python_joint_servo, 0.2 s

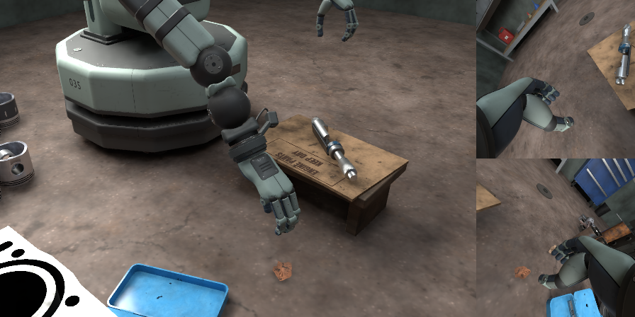R joints 108 29 27 78 20 9 -18, 639 -296 135, 6 9 -99, 96 -27 3, 43, tips 12 12 104, 17 67 105, 3 67 105, -11 68 102. L joints 146 31 42 129 54 7 13, 460 173 306, -2 -10 -99, -97 -24 5, 47, tips 13 -9 104, 17 -69 105, 3 -69 105, -10 -69 103. Torso joints 21. Camera 970 -806 624, -54 66 -53, 77 64 0
right.servo_j([1.893, 0.507, 0.472, 1.361, 0.356, 0.160, -0.308])
right.gripper.move(0.043)
right.move_thumb(0.012, 0.012, 0.104)
right.move_index(0.017, 0.067, 0.105)
right.move_middle(0.003, 0.067, 0.105)
right.move_ring(-0.011, 0.068, 0.102)
left.servo_j([2.540, 0.533, 0.742, 2.257, 0.943, 0.125, 0.236])
left.gripper.move(0.047)
left.move_thumb(0.013, -0.009, 0.104)
left.move_index(0.017, -0.069, 0.105)
left.move_middle(0.003, -0.069, 0.105)
left.move_ring(-0.010, -0.069, 0.103)
torso.move(0.021)

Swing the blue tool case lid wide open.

right.servo_j([2.080, 0.640, 0.434, 1.546, 0.353, 0.127, -0.445])
right.gripper.move(0.061)
right.move_thumb(0.012, 0.001, 0.104)
right.move_index(0.017, 0.077, 0.105)
right.move_middle(0.003, 0.077, 0.105)
right.move_ring(-0.011, 0.078, 0.102)
left.servo_j([2.542, 0.533, 0.742, 2.257, 0.944, 0.123, 0.235])
left.move_thumb(0.013, -0.010, 0.104)
left.move_middle(0.004, -0.070, 0.105)
